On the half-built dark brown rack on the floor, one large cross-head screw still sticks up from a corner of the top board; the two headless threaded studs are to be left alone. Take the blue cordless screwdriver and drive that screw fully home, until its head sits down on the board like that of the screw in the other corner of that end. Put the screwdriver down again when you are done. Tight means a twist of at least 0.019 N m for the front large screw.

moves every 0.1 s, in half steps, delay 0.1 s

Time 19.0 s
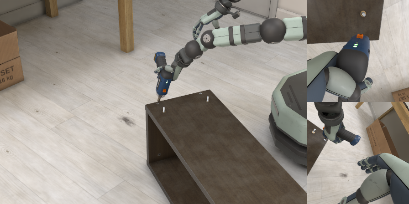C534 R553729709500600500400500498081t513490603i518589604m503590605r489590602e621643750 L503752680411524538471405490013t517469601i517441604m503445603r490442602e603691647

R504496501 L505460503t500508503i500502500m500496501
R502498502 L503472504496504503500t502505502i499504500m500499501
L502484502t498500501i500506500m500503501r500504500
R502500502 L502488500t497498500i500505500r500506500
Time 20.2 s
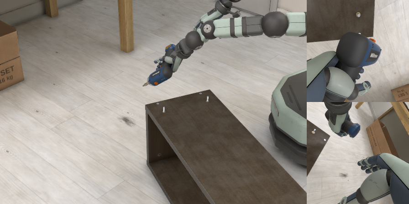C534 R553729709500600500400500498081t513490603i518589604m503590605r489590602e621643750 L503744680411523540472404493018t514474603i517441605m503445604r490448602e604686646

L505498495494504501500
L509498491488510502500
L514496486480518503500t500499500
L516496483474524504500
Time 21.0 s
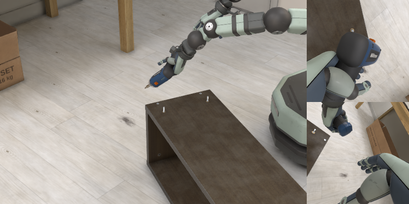C534 R553729709500600500400500498081t513490603i518589604m503590605r489590602e621643750 L507745676420530552477405521018t514474603i517441605m503445604r490448602e604681643

L517496479472524504500
L516496483472524504500
L515496481472524504500
L517496481473526506500i500504500
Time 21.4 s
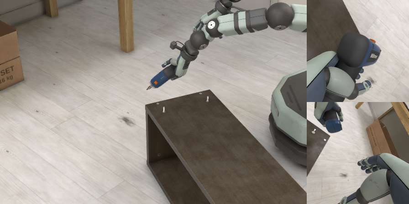C534 R553729709500600500400500498081t513490603i518589604m503590605r489590602e621643750 L511745672429539559487411543018t515474603i517441605m503445604r490448602e606676642

L517496481473526506500
L515496481472524504500
L516496485472524504500
L518496483472524504500
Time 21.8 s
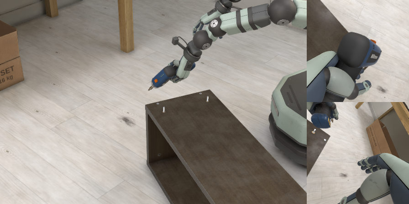C534 R553729709500600500400500498081t513490603i518589604m503590605r489590602e621643750 L514745668439548563501421561018t515474603i517442605m503445604r490448602e607672641

L515496481473524506500
L515496481473524506500
L516496483472526504500
L518496483472526504500
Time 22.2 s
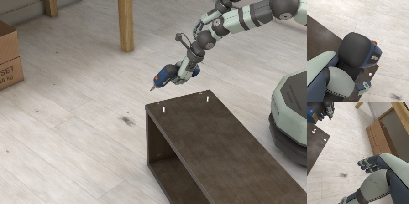C534 R553729709500600500400500498081t513490603i518589604m503590605r489590602e621643750 L518746664449559563516435574017t515474603i517442605m503445604r490448602e608667642

L518496483473524506500
L516496483473524506500t500498499i500504499m500502500
L516496485472524504500t498499500i500505499r500502500
L516494483472524504500
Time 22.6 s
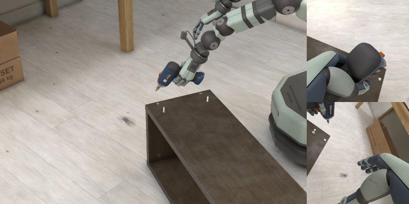C534 R553729709500600500400500498081t513490603i518589604m503590605r489590602e621643750 L521746660458569559533452581016t515473603i517443605m503445604r490448602e610663643

L518496483473526506500
L518498483473526506500t500498500m500501500
L521504480472524504500
L523508478472524504500t501498500r500501500
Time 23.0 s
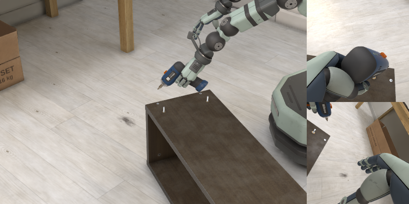C534 R553729709500600500400500498081t513490603i518589604m503590605r489590602e621643750 L525746656465579551551470581014t513473603i517444605m503447604r490450602e611659644

L525510476473524506500i500504500m500501500
L525512476473524506500
L525512476472524504500i500504499
L525512476474526504500
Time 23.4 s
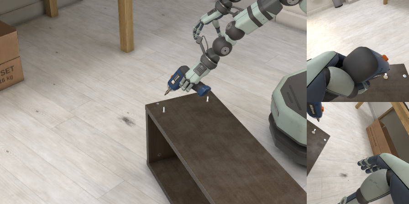C534 R553729709500600500400500498081t513490603i518589604m503590605r489590602e621643750 L531750649471588538567491573013t514472603i517445606m503448605r490451602e613656645

L525512476475526506500e499498508
L526512476473524506500
L526512476472524504500t501498499
L525512476472524504500
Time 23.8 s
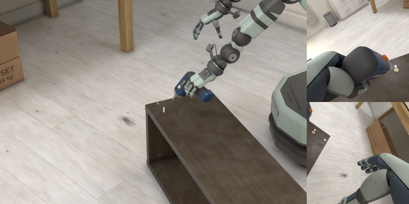C534 R553729709500600500400500498081t513490603i518589604m503590605r489590602e621643750 L535753644473592527579505561013t514472603i517445605m503448605r490451602e613655646

L525514476473524506500
L526514476473524506500m500501500r500501500
L526514476474524504500
L527514478474526504500
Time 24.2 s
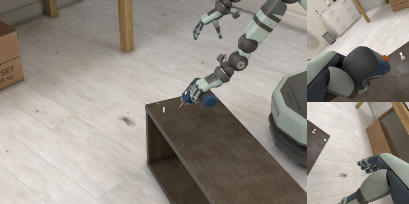C534 R553729709500600500400500498081t513490603i518589604m503590605r489590602e621643750 L540757638473595513588519543012t515471603i517445605m503448605r490451602e612656647

L525514478472526504500
L525516478475522506500
L518524483483518505500
L513532490488512502500
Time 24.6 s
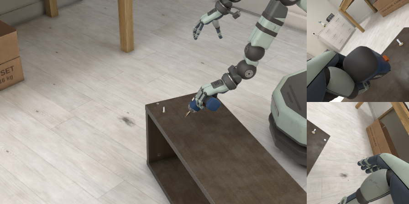C534 R553729709500600500400500498081t513490603i518589604m503590605r489590602e621643750 L546761633471596499593529522012t515472603i517446605m503449605r490452602e611658648

L505532495
L504528499
L502516502500500500500
Lt500498500
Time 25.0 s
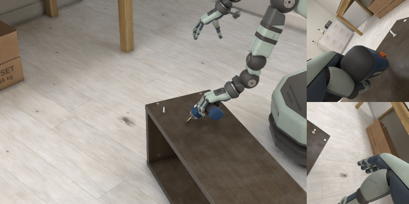C534 R553729709500600500400500498081t513490603i518589604m503590605r489590602e621643750 L547768631469595496594531515012t515472603i517445605m503449605r490452602e608665647

hold
hold
L502498500
L504500501
L509504503
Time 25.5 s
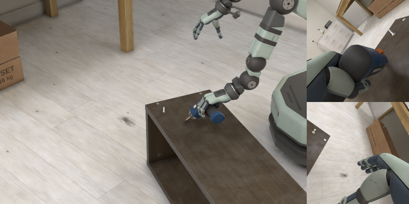C534 R553729709500600500400500498081t513490603i518589604m503590605r489590602e621643750 L547769631469595496594531515013t515472603i517445605m503449605r490452602e608665647

L511506502
L509506503t500499500i500503500
L509506505
L509506505
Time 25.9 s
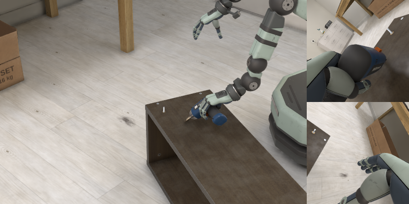C534 R553729709500600500400500498081t513490603i518589604m503590605r489590602e621643750 L549770631469595496594531515013t516473603i517444605m503449605r490452602e608666647

L509506505t499498500
L509506503
L509506503
L509508503
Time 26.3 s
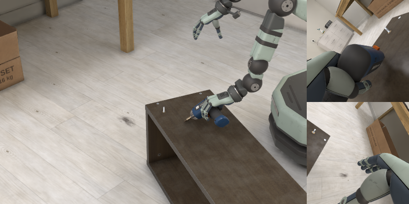C534 R553729709500600500400500498081t513490603i518589604m503590605r489590602e621643750 L550772632469595496594531515015t516474604i517444606m503449605r490452602e607667647

L509508505m500499500
L509508505
L509508503
L506506501
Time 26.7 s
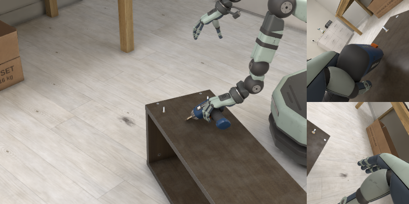C534 R553729709500600500400500498081t513490603i518589604m503590605r489590602e621643750 L552774633469595496594531516016t516474604i517443606m503448605r490452602e607669647

L507508503
L507508503
L507508503
L508508501
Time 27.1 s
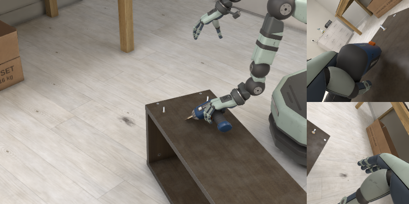C534 R553729709500600500400500498081t513490603i518589604m503590605r489590602e621643750 L553776633469595496594532516017t516474604i517442606m503447605r490452602e606671647

L509510503
L507510503t497497499i500507499m500501500
L507508503
L504508501
